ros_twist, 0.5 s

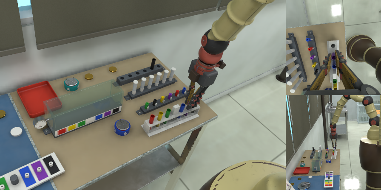R 519 -140 79, 0 0 -100, -100 -10 0, 14. Camera 0 447 782, 59 -41 -69, -43 -89 16

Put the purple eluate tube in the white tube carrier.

twist: {linear: {x: -0.001, y: 0.000, z: 0.000}, angular: {x: 0.00, y: 0.00, z: 0.00}}
gripper: {position: 0.026}
